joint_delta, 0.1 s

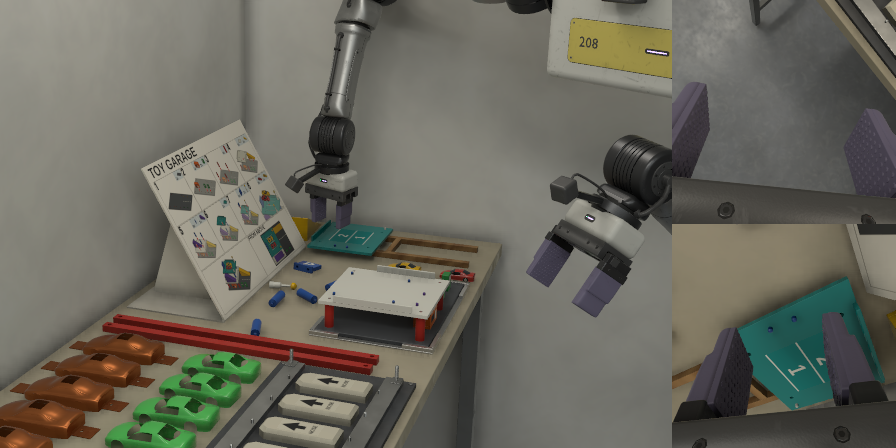R joints 53 91 -121 100 65 -26 13, 164 -595 89, -3 -4 -100, 22 -97 3, 50. L joints 5 6 -5 125 14 -95 -8, 466 198 262, 54 -19 -82, -34 -94 0, 94. Torso joints 582. Base. Camera 1451 893 724, -62 -72 -31, -76 65 2

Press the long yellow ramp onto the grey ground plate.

R474501501418626492239500 L500500500500500500500500 B500500500
